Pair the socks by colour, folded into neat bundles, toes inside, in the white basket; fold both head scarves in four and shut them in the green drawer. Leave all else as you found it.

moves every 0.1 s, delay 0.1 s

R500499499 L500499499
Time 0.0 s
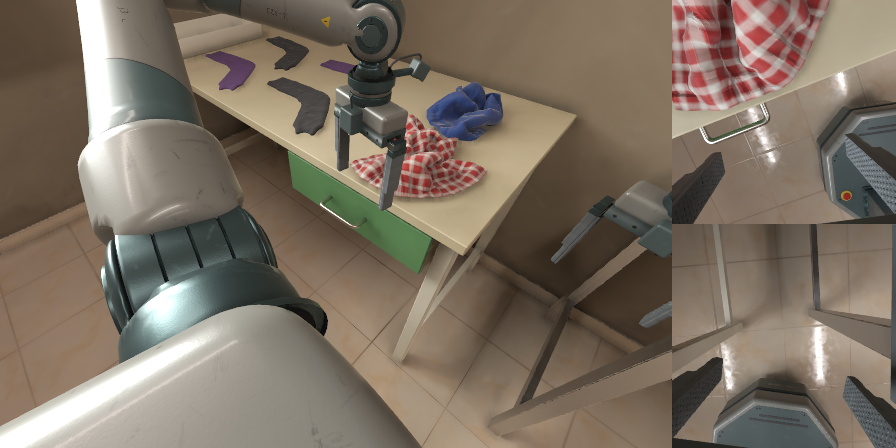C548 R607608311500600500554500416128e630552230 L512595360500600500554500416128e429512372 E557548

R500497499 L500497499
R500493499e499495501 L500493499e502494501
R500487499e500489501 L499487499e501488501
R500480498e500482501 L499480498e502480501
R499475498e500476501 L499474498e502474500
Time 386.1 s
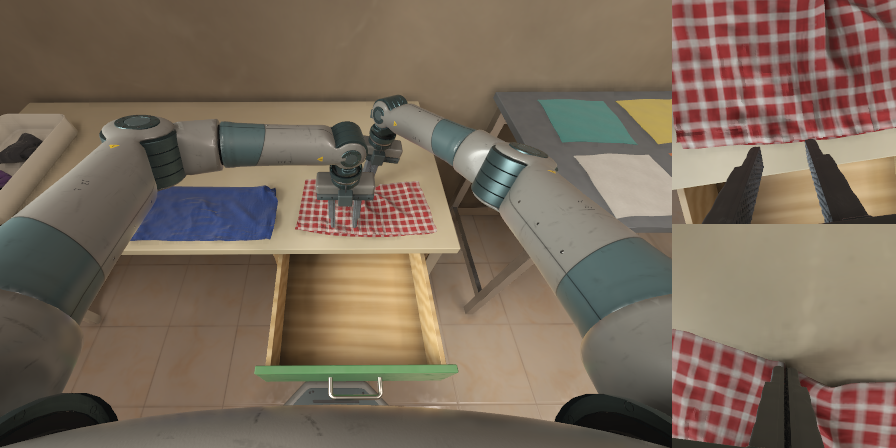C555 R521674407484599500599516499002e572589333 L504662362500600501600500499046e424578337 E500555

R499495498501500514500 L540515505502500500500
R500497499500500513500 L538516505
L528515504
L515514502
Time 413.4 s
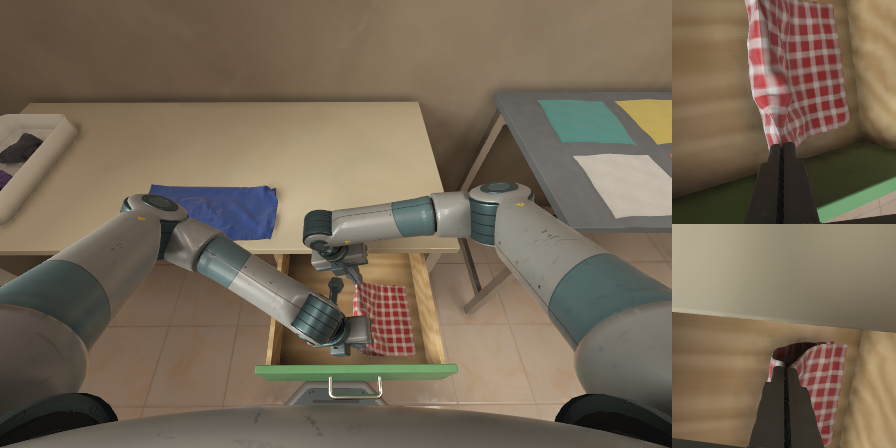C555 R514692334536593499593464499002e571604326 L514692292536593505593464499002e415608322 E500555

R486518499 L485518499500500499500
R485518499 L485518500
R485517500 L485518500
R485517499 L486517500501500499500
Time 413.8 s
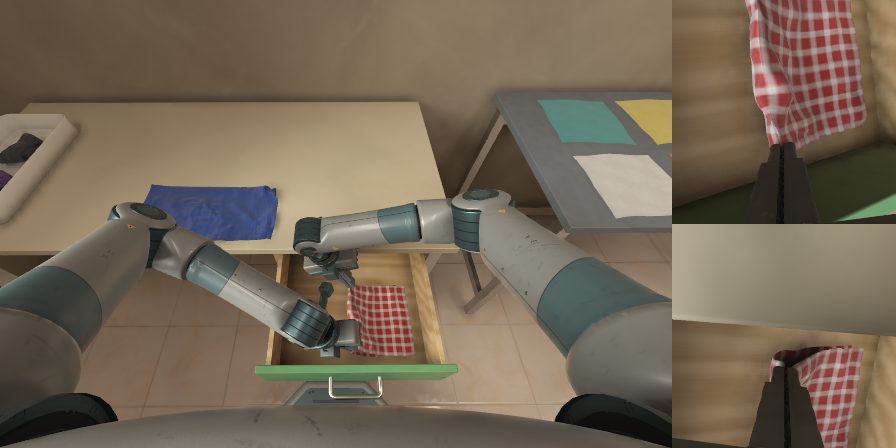C555 R509698334537593500593463499002e564607325 L509698292537593505593463499002e410610319 E500555

R487516499500500499500 L487517499
R488516499 L488516499
R489515500 L489515499
R490514500 L490515499e489506491
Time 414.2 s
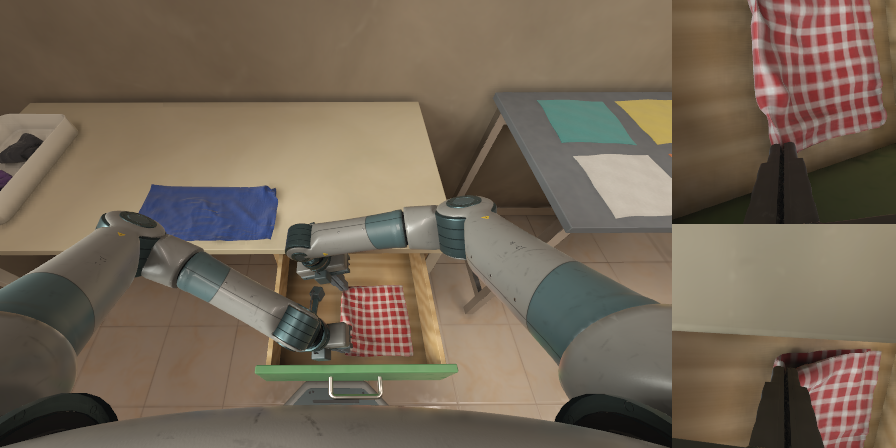C555 R505704334538593499593462499002e558610324 L505704292538592505593462499002e405612316 E500555

R490514500 L490515499e488508488
R491514499 L491514499e487509487
R493510499 L493510499e491507490
Le494504494
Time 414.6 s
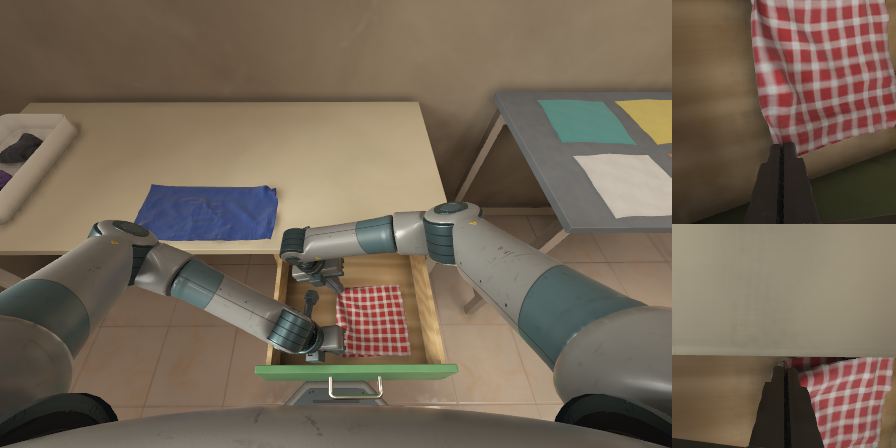C555 R501709335538593499593462499002e553612322 L502709292538592505593462499002e402615312 E500555

hold
hold
hold
L501499499
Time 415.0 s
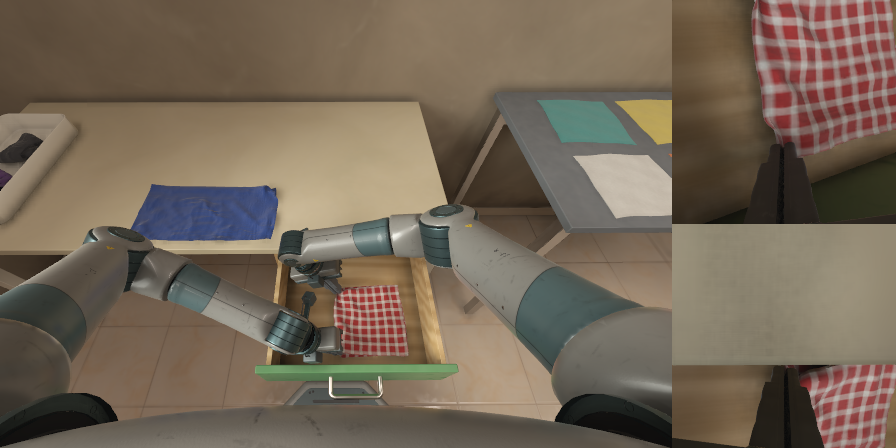C555 R500710335538593500593462499002e552613321 L500710292538592506593462499002e400616310 E500555

hold
R501499500 L503499499
hold
hold
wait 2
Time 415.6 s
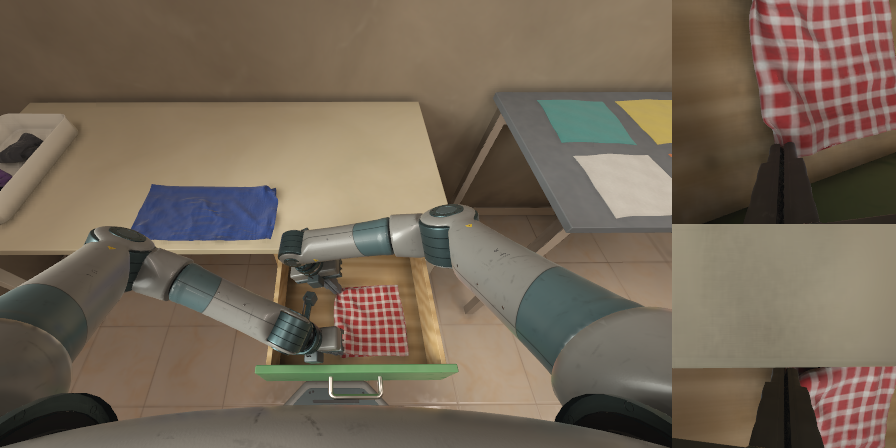C555 R501710335538593500593462499002e552613321 L501710292538592506593462499002e401616311 E500555

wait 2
R500500499500500501500 L499500500
R498502499 L497501500499500501500
R497503499500500502500 L496502500
R495503499 L495502499499500502500
R495502499500500502500 L495503499500500502500
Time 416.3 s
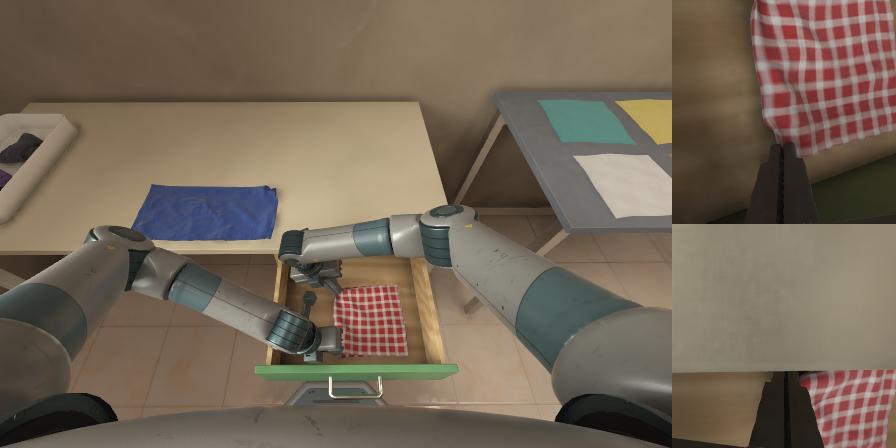C555 R500710335537593499593463499002e552613321 L500711292537593505593463499002e401615311 E500555

R495503498 L495503499
R496503498500500502500 L495503499500500502500
R496503499 L495503499
R497502499
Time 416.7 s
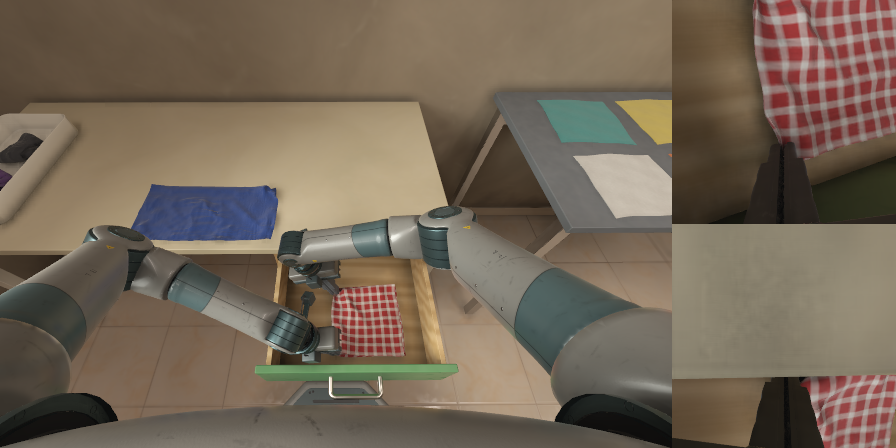C555 R499712335535594499594465499002e551614321 L499712292536593505593464499002e400615311 E500555

L498501499500500501500
hold
hold
hold
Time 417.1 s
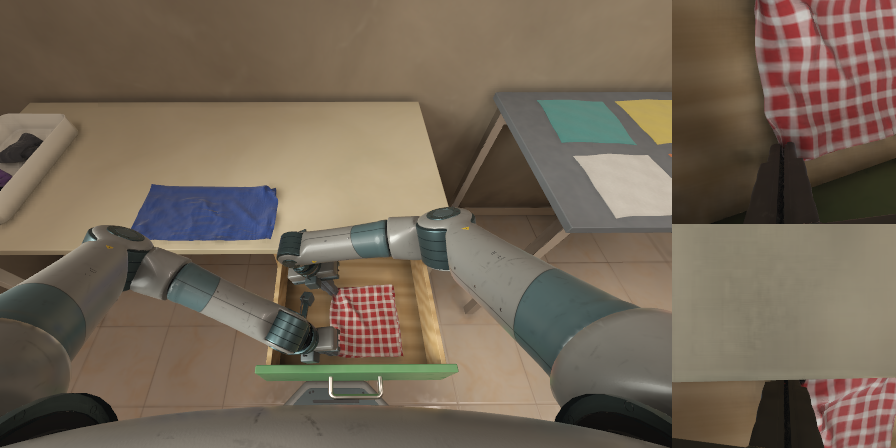C555 R497712335534594499594466499002e550614320 L498712292534594505594466499002e400615311 E500555

hold
R500498499500500501510 L500499499500500501510
R500498499501500502511 L500498499500501501511
R500498500 L500498499500501502500
R500498500500500502503 L500498500
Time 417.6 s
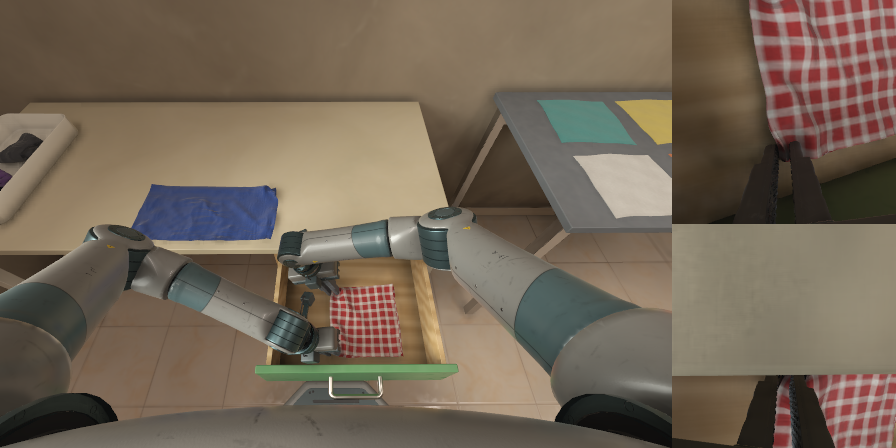C555 R497712334533594500594467499013e551614320 L497712292534594504594466499013e401615311 E500555

R498497500500500503500 L498498500501500503500
R496497499500500504500 L496498500501500505505
R495497499500500506500 L495497499501500506500
R495497499500500506505 L495497499500500506503
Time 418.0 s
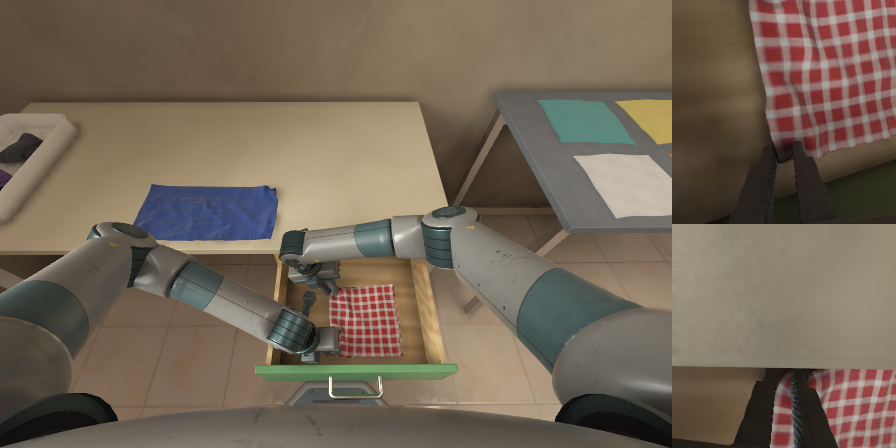C555 R496712335530595500595470499016e553614321 L497712292530595505595470498018e402615312 E500555

R494495500500500507500 L493495499500500507500
R492492500500500507503 L492492499500500507503
R491489499500500508500 L491490499500500508500
R491487499500500508503 L490487499500500508503
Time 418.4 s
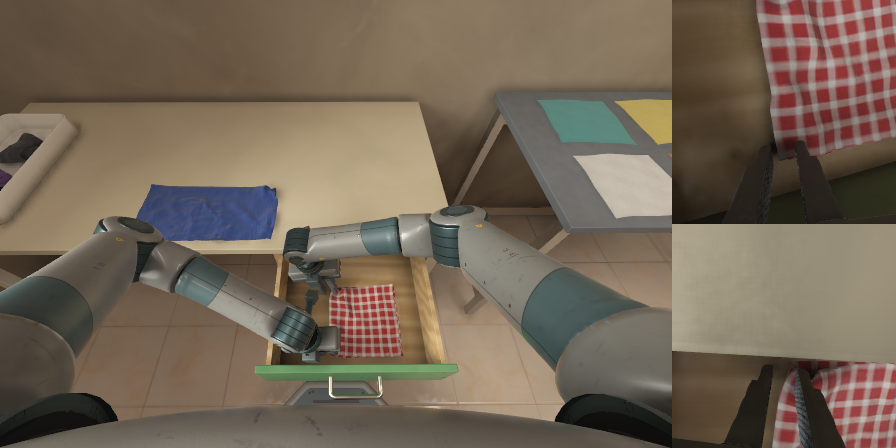C555 R494710335523597500597477499024e556613321 L494710292523597505597477498024e404613314 E500555

R492479499500500507500e516495503 L492479500500500508500
R494470500501500507503e517492505 L494471499500500507503
R495464500501500506500 L496464500500500507500
R496463499500500506500 L496463499500500506500
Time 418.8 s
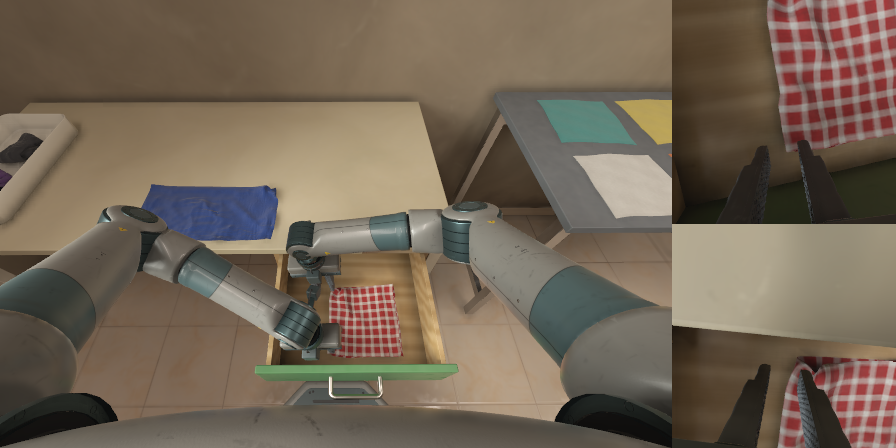C555 R492703335515599500599485499030e561612322 L492703292515599505599485498030e407610318 E500555

R498472499 L497472499500500505500
R499484499
R500493499500500501500
hold
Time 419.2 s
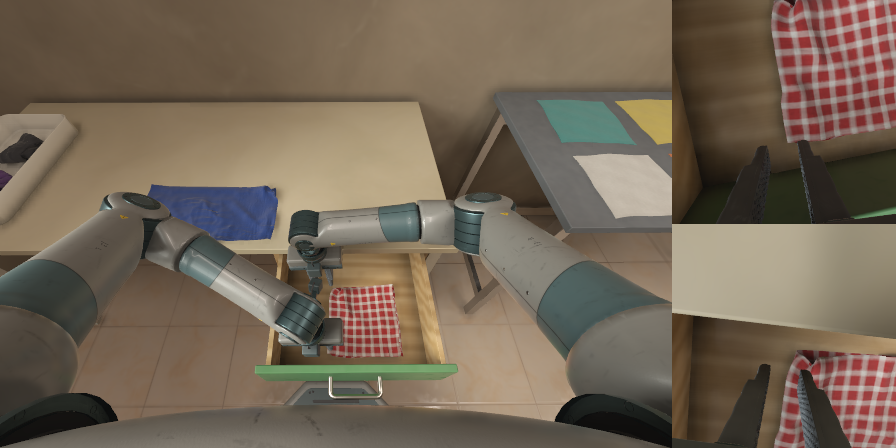C555 R490695335510599500599490499030e565608325 L490695292511599505599490498030e409606322 E500555

hold
hold
R502483501500500502503 L500483502501500501503
R504466503500500504506 L499467504501500502505
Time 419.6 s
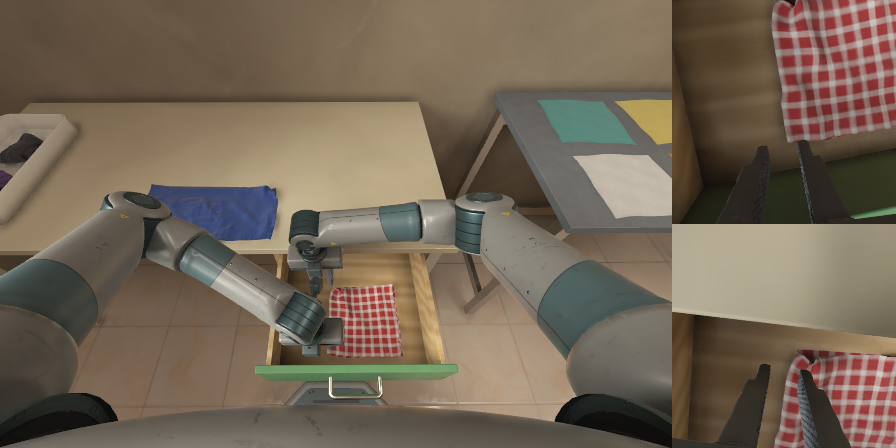C555 R490695335510599500599490499030e566608325 L490695292510599505599490498030e410606322 E500555

R506452506500500505500 L498454505501500503500
R507447506500500506500 L498450505500500504503e508467521
R507446506500500506500 L498449505500500504500
R507447508500500506504 L498450508500500504500
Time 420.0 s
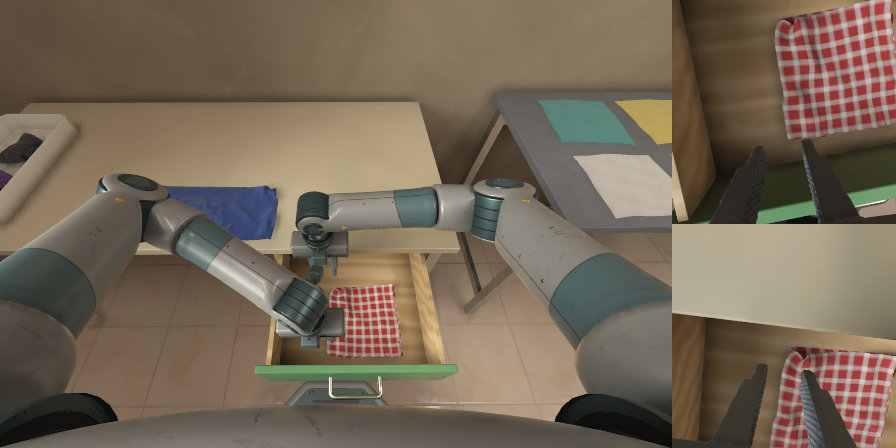C555 R492681336504600500600496499036e572602327 L490681294507600506600493499038e411599326 E500555

R511455518 L499457517500500504500
R515464530 L500466527500500503503
R518472539e514479507 L502472536501500502500
R519475544499500500504e512480506 L502475540501500502500
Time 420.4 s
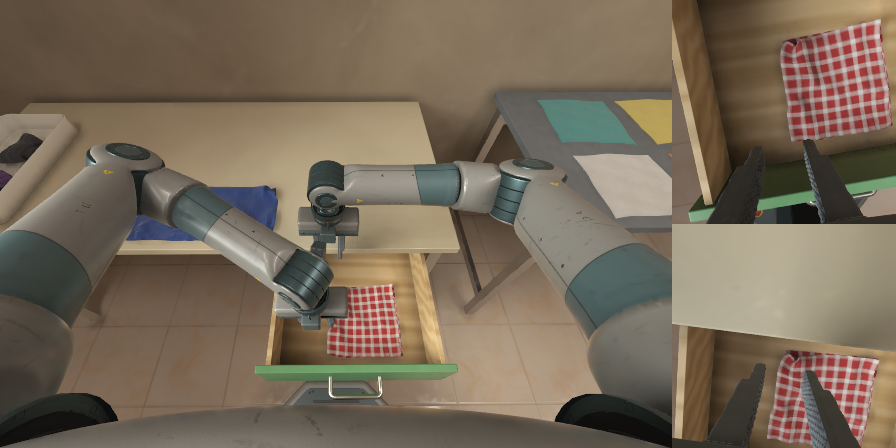C555 R496666343500600501600500499040e579594331 L489668300503600506600497499041e413588332 E500555

R520476545 L502476541
R520476545 L502476542501500502504
R520476545 L502476541
R520477546 L503477542
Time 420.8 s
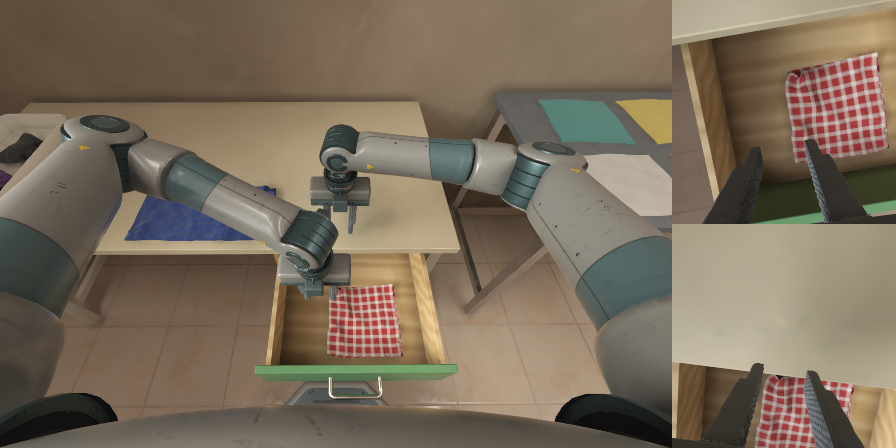C555 R501660356500600499600500499044e583587332 L490661312502600507600498498045e411577335 E500555

R521483548 L505483543501500501500
R521491550 L508490545502500501500
R522497553 L509495546
R522500553 L510498547502500500500
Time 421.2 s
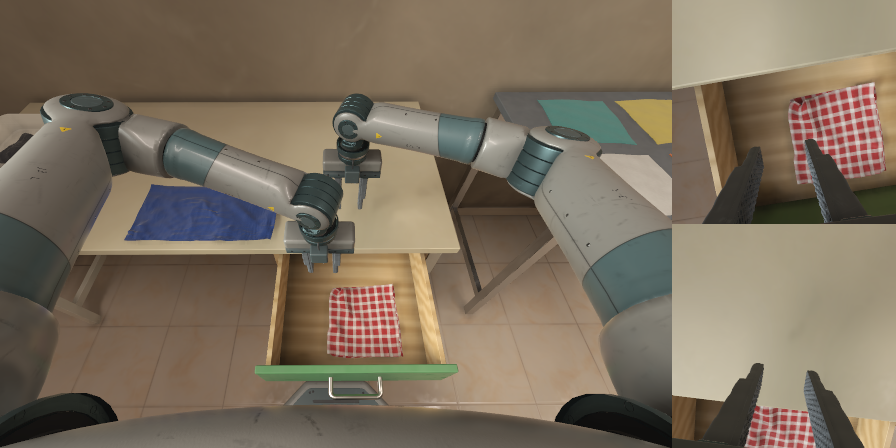C555 R509654374500600499600500499044e584581334 L492655328500600508600500498045e410569337 E500555

R523501553 L510498548
R523500554 L510499547502500500500
R523500554 L510499547503499500500
R522500551 L510499544
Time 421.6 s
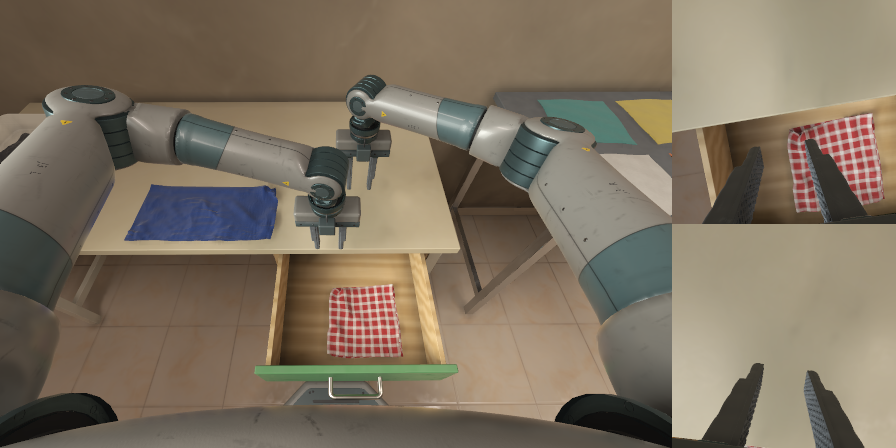C555 R516655391500600499600500499044e581578336 L495655343500600509600500498045e413567337 E500555

R516500536 L507499532
hold
R503499506 L501498506
hold
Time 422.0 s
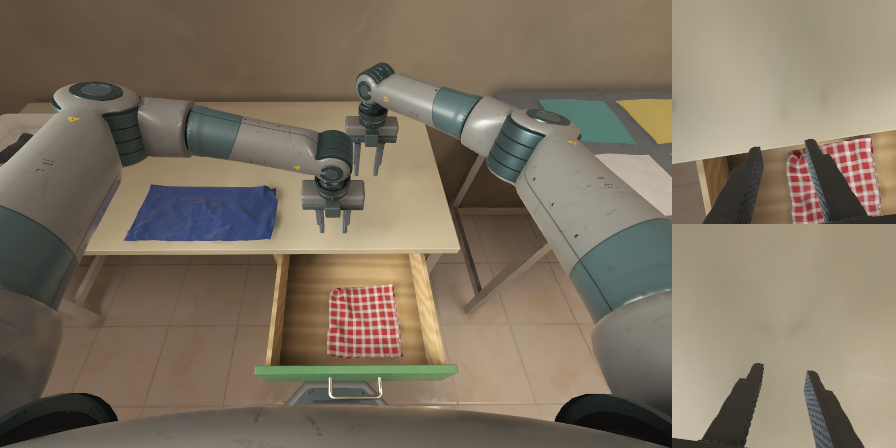C555 R521655402500600499600500499044e574576337 L497655353500599510600500499045e416566338 E500555

R500499499
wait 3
L499500499
hold
hold
B500502500
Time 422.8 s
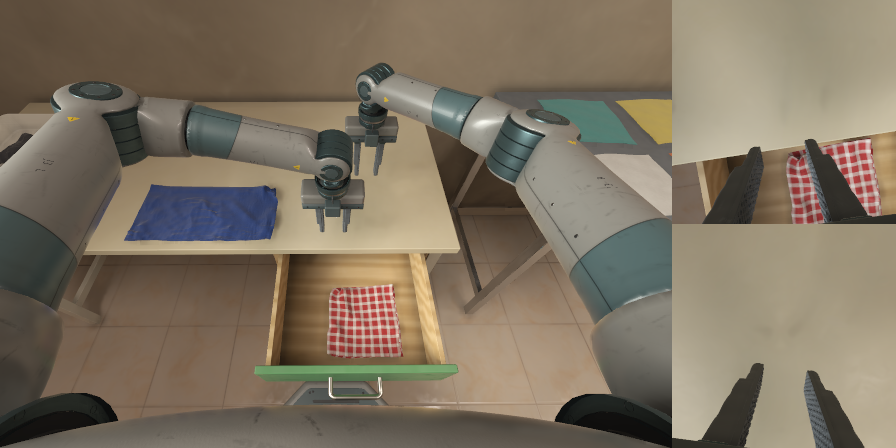C555 R521655403500600500600500499044e574576337 L497655354500599511600500499045e415566338 E500555

B500508500
B500517500
B500526500
B500535500
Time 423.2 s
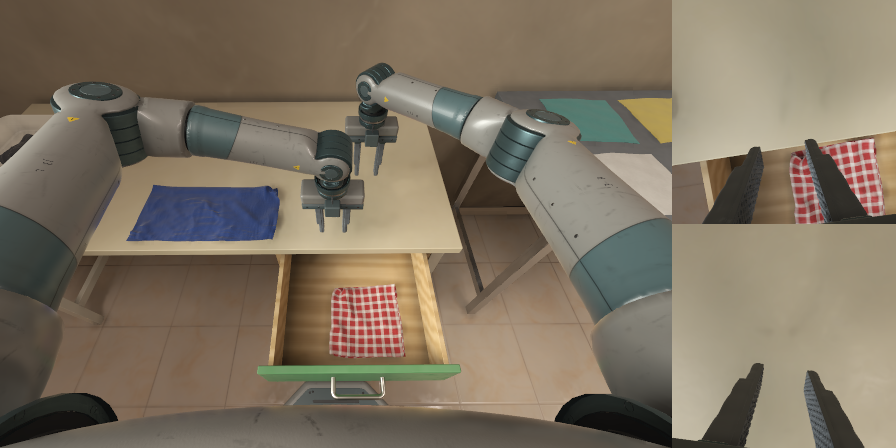C555 R520655403500600500600500499044e573576337 L496655354500599511600501499045e414566338 E500555

B500543500
B500550500
B500556500
B500561500
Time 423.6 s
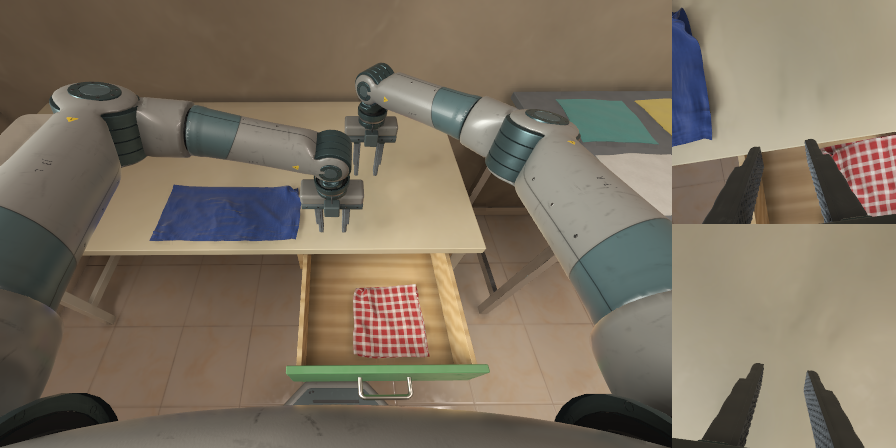C555 R520655403500600500600500499044e571576337 L497655354500599511600500499045e412566338 E500555

B500565500
B500568500
B500570500
B500571500
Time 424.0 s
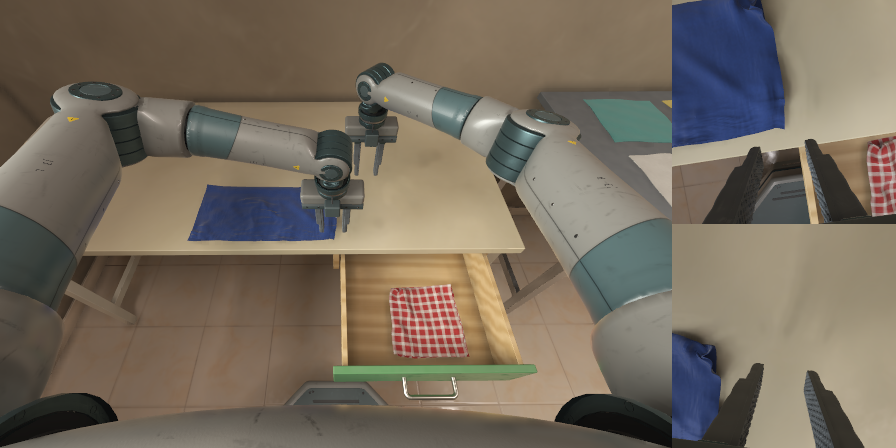C555 R521655403500600500600500499044e574576337 L497655354500599511600500499045e415566338 E500555

B500570500
B500568500
B500565500
B500561500
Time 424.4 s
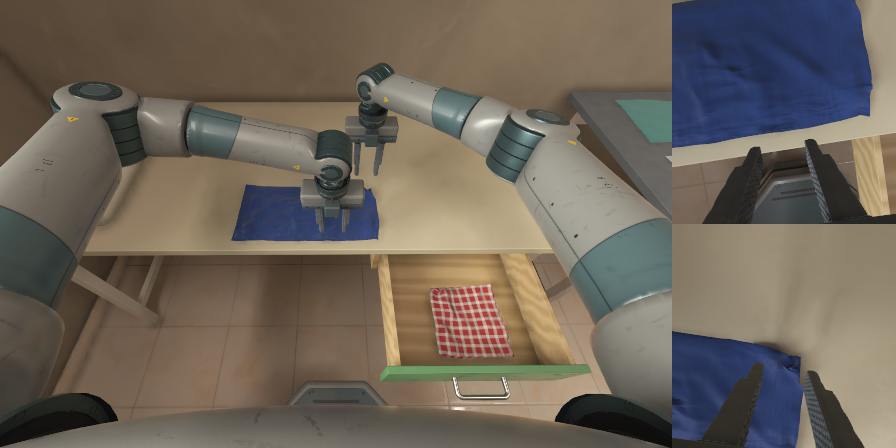C555 R521655403500600500600500499044e575576337 L497655354500599511600500499045e416566338 E500555

B500556500
B500550501
B500543500
B500534500
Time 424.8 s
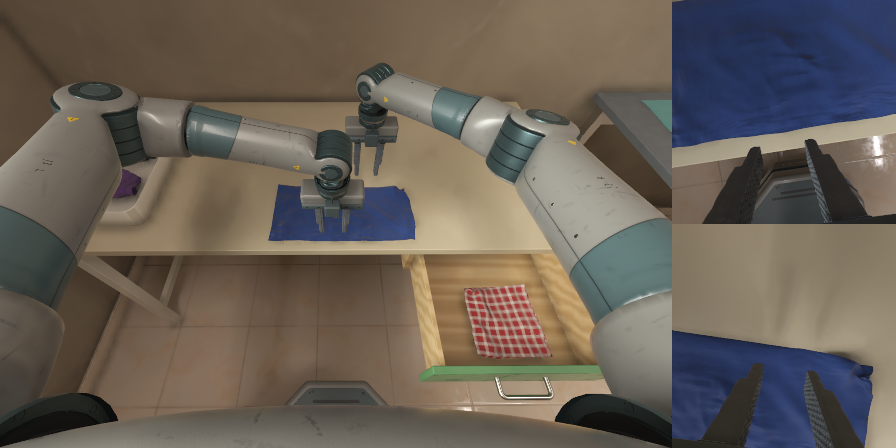C555 R521655403500600500600500499044e575576337 L497655354500599511600500499045e416566338 E500555

B500526500
B500517500
B500509500
hold
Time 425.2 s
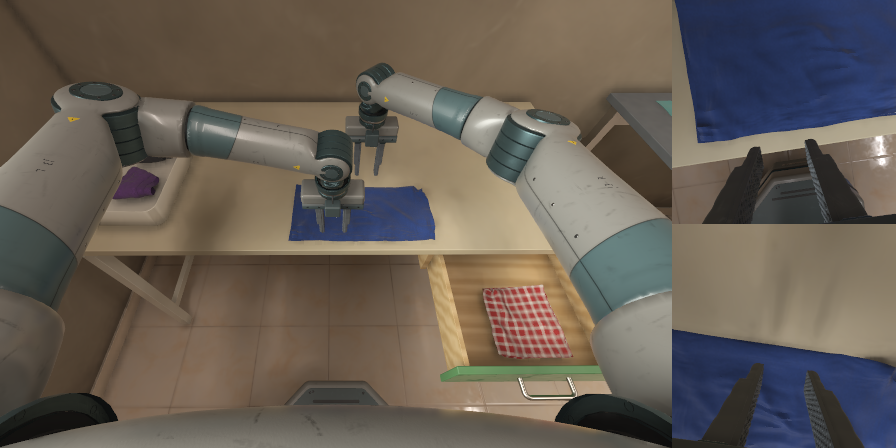C555 R522655403500600500600500499044e576576337 L498655354500599511600500499045e417566338 E500555

hold
hold
hold
hold
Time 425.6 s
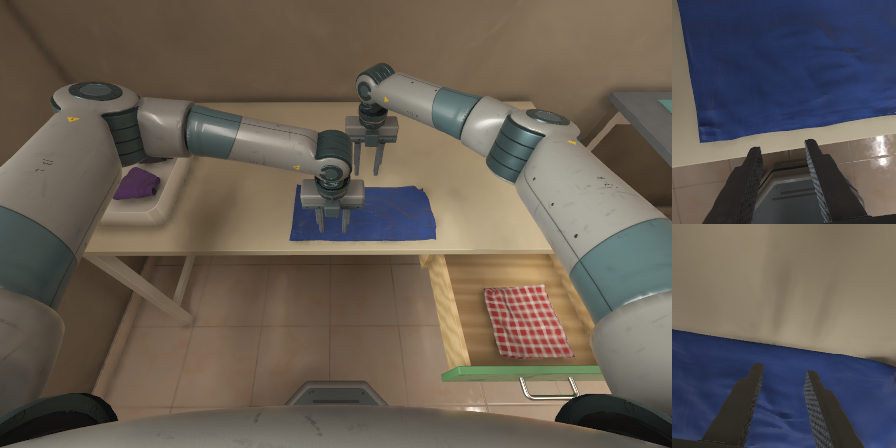C555 R521655403500600500600500499044e574576337 L497655354500599511600500499045e415566338 E500555

hold
hold
hold
R499511499 L505502500502500500500
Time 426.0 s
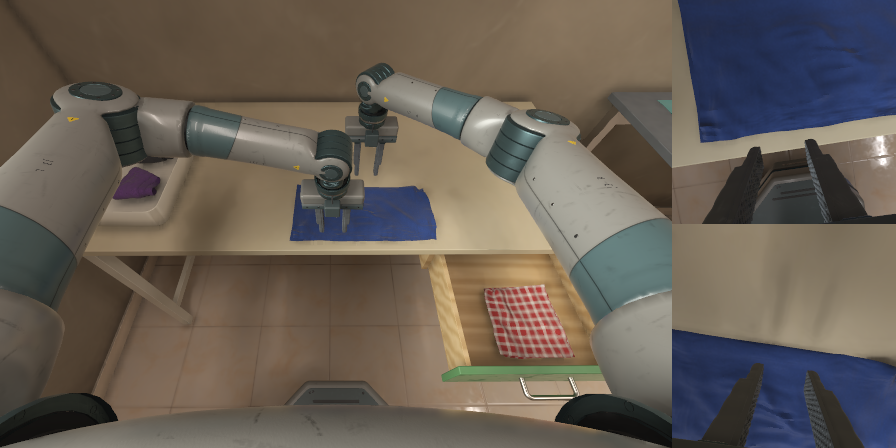C555 R521655403500600500600500499044e574576337 L497655354500599511600500499045e416566338 E500555

R497523500 L509505502504501500500
R496533500 L513508503505501500500
R496535500501501500500 L514509503506501500500
R497530499 L515509503506500500500
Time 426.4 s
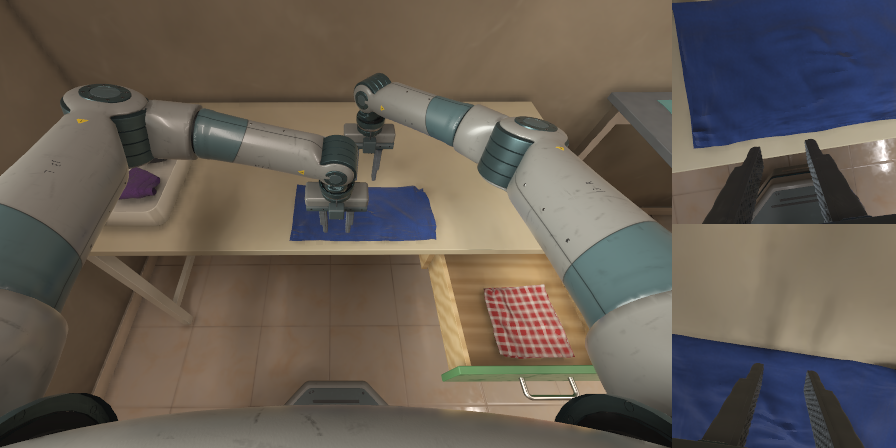C555 R520662403500600499600500499044e572579337 L500657355500599515600500498045e418567338 E500555

R498524499 L515509503505500500500
R499519499 L515509503505500500500
R500516499 L514508503505500500500
R500510499 L511506502
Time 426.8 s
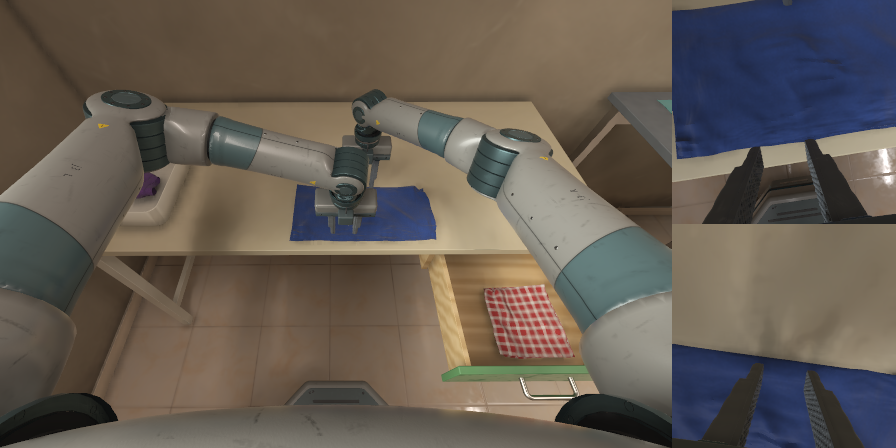C555 R519671403500600500600500498044e568584336 L505660356500598520600500499045e423570339 E500555

hold
hold
hold
R500499498
hold
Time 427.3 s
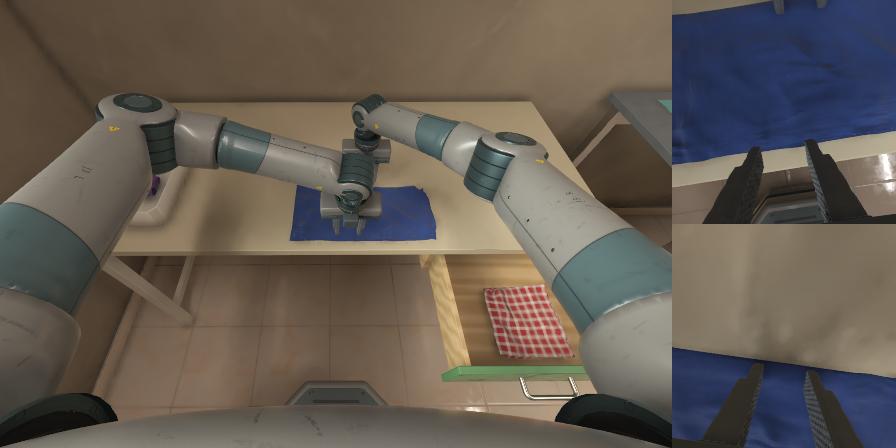C555 R519673403500600500600500498044e567585335 L507661357500597522600500498045e426571339 E500555

hold
R500501499
R500502499
hold
R500501498
R500501498
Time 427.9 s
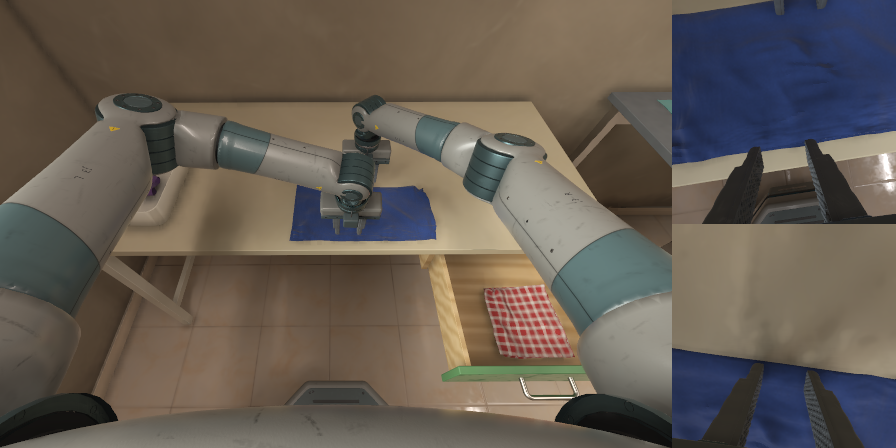C555 R519674404500600500600500498044e567585335 L507661356500597522600500498045e426571339 E500555

R500501498500500500494
R500501498
R500501499
R500501499
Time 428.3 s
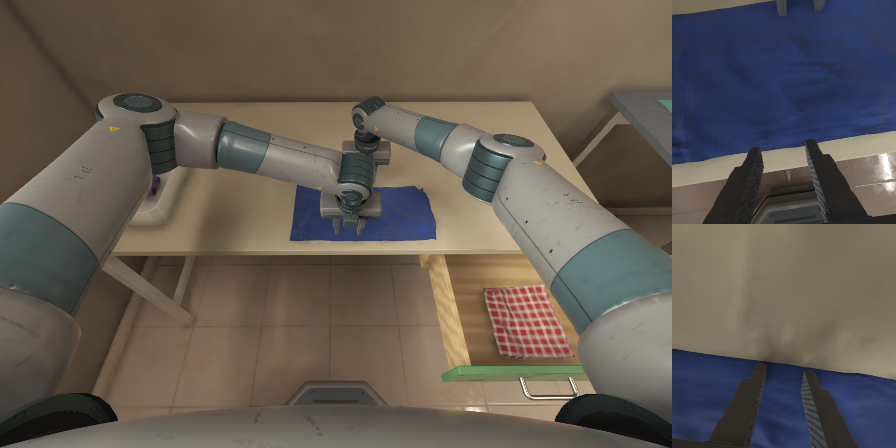C555 R519675403500600500600500498038e567586335 L507661356500597522600500498045e426571339 E500555

R500501499500500500495
R500502498
hold
hold
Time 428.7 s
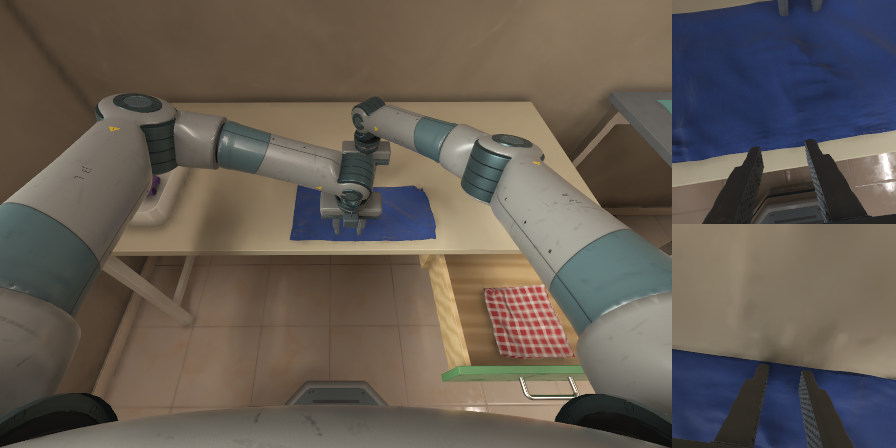C555 R519675404500600500600500498033e566586335 L507661357500597523600500498045e426571339 E500555

R500502498500500500494
R500503498
hold
hold
R501502498500500500494
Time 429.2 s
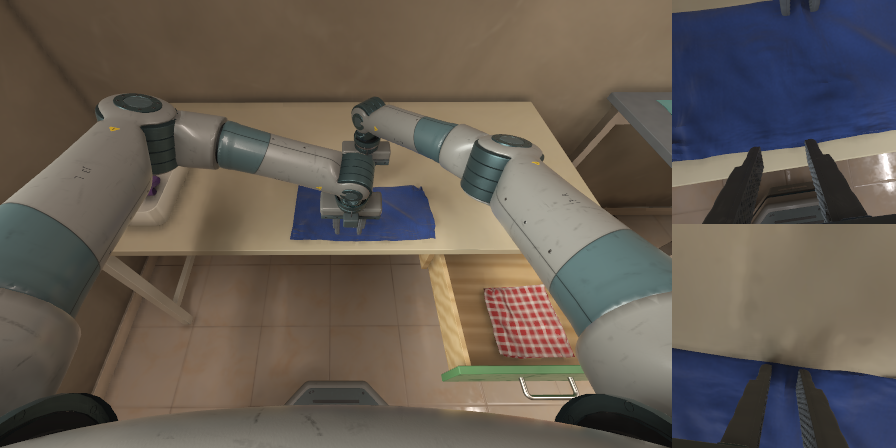C555 R519675404500600500600500498027e566586335 L507661357500597523600500498045e426571339 E500555

hold
hold
R501503498
R501503498500500500494
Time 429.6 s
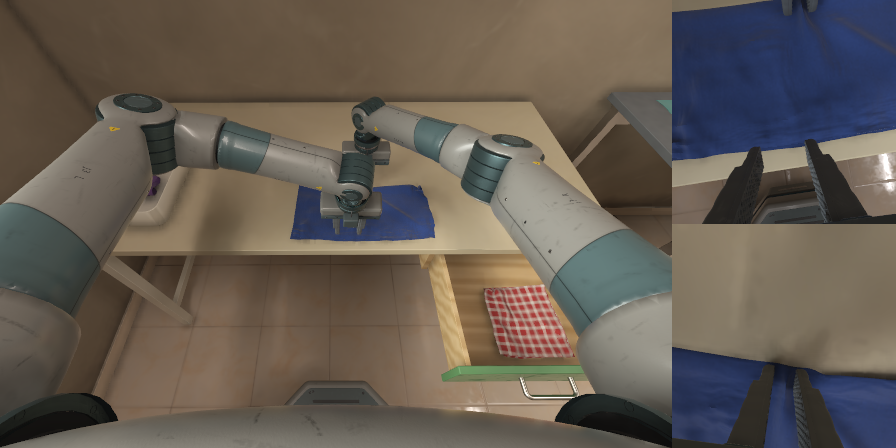C555 R519675404500600500600500498022e566586335 L507661357500597522600500498045e426571339 E500555

R501502498
hold
hold
R501503498500500500494
hold
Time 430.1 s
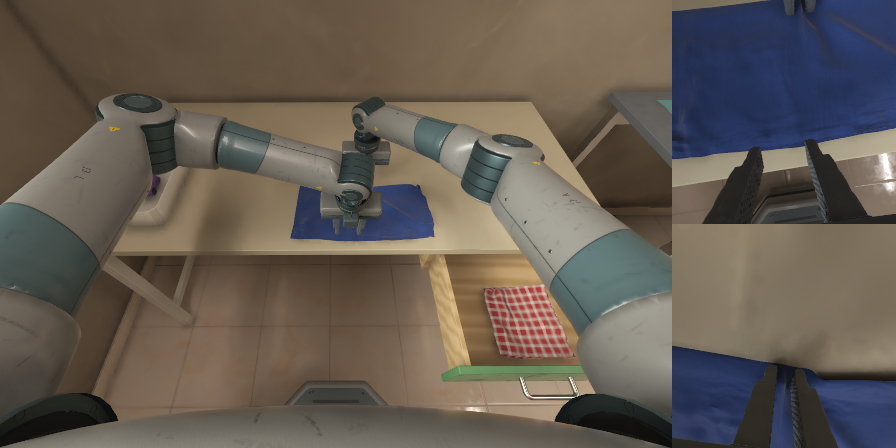C555 R519675404500600500600500498016e566586335 L507661357500597523600500498045e426571339 E500555

hold
R501502498
R501502498500500500496
hold
R501503499
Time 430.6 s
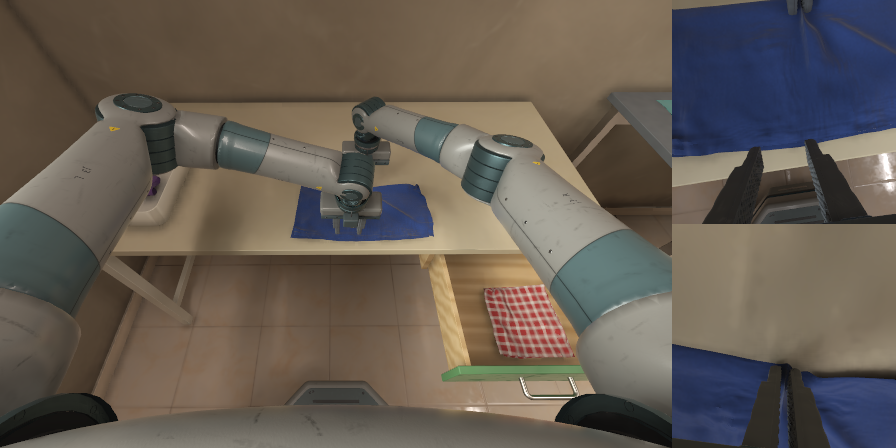C555 R519675404500600500600500498008e567586335 L507661357500597523600500498045e426571339 E500555

hold
hold
R501502498
hold
hold
